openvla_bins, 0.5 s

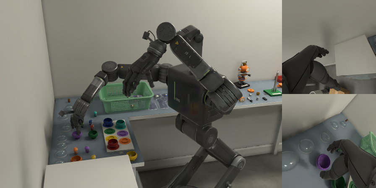R -373 206 1677, 0 91 42, -45 -38 81, 69, tips 15 5 125, 24 88 126, 6 88 126, -10 40 66, -22 39 59. L -8 -22 1081, 0 91 42, 84 -23 49, 96, tips 15 12 123, 21 -106 124, 4 -106 125, -13 -107 122, -28 -104 102. Base. Camera 952, 0 -91 -42

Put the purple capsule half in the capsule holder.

127 143 135 128 128 128 159 128 132 128 127 125 128 128 124 128 128 128 128 128 128 128 128 128 128 128 128 128 255 128 128 128 128 128 128 128 128 128 128 128 128 128 128 128 128 128 128
